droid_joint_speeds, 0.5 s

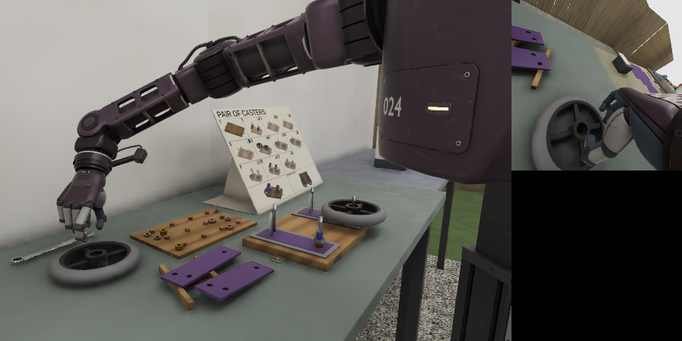R joints 78 59 -109 58 142 -65 -103, 481 -362 61, 0 0 -100, 16 99 0, 29, tips 13 11 91, 13 68 91, 5 37 62, -8 34 55, -18 33 50. Torso joints 710. Base. Camera 300 264 307, -17 -96 -21, -99 17 1

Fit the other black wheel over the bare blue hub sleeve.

[-0.11, -0.05, 0.04, -0.10, 0.03, 0.01, -0.08, 0.64, 0.000, 0.000, 0.000, 0.000, 0.000, 0.000, 0.000, 0.000, 0.000, 0.000, 0.000, 0.000, 0.000, 0.000, 0.000, 0.000, 0.000, 0.000, 0.000]
